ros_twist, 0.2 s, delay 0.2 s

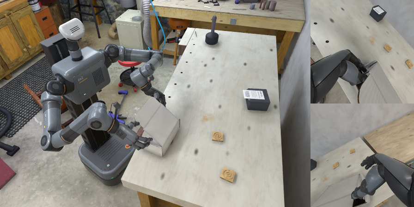R 653 -130 203, 5 78 -62, 91 -29 -29, 83, tips 17 -4 124, 28 96 125, 6 96 125, -17 95 121. L 581 99 119, 65 -50 -57, -16 -83 54, 5, tips 17 -34 124, 24 -54 125, 6 -55 124, -13 -51 121. Base. Camera 1124 -549 984, -48 53 -70, 78 62 -6

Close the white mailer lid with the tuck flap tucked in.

right_twist: {linear: {x: 0.025, y: 0.167, z: 0.064}, angular: {x: -0.21, y: -0.46, z: 0.80}}
right_gripper: {position: 0.086}
right_thumb: {thumb_x: 0.000, thumb_y: 0.000, thumb_z: 0.000}
right_index: {index_x: 0.000, index_y: 0.000, index_z: 0.000}
right_middle: {middle_x: 0.000, middle_y: 0.000, middle_z: 0.000}
right_ring: {ring_x: 0.000, ring_y: 0.000, ring_z: 0.000}
left_twist: {linear: {x: 0.000, y: 0.000, z: 0.000}, angular: {x: 0.00, y: 0.00, z: 0.00}}
left_gripper: {position: 0.000}
left_thumb: {thumb_x: 0.000, thumb_y: 0.000, thumb_z: 0.000}
left_index: {index_x: 0.000, index_y: 0.000, index_z: 0.000}
left_middle: {middle_x: 0.000, middle_y: 0.000, middle_z: 0.000}
left_ring: {ring_x: 0.000, ring_y: 0.012, ring_z: -0.005}
cmd_vel: {linear: {x: 0.000, y: 0.000}, angular: {z: 0.00}}
